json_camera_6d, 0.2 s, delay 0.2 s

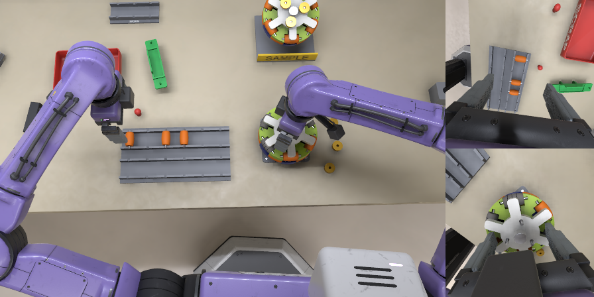R 159 -47 926, 0 28 96, 47 -85 25, 94. L -219 -69 842, 0 28 96, -3 -96 28, 94. Base. Camera 963, 0 -29 -96
{"right": {"position": [0.159, -0.047, 0.926], "rotation": [-0.885, -0.448, 0.129, 0.466, -0.848, 0.252], "gripper": 0.094}, "left": {"position": [-0.219, -0.069, 0.842], "rotation": [-1.000, 0.026, -0.008, -0.027, -0.959, 0.284], "gripper": 0.094}, "base": [0.000, 0.000, 0.000]}

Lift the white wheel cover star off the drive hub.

{"right": {"position": [0.159, -0.046, 0.931], "rotation": [-0.886, -0.446, 0.127, 0.464, -0.849, 0.253], "gripper": 0.094}, "left": {"position": [-0.219, -0.069, 0.842], "rotation": [-1.000, 0.026, -0.008, -0.027, -0.958, 0.284], "gripper": 0.094}, "base": [0.000, 0.000, 0.000]}
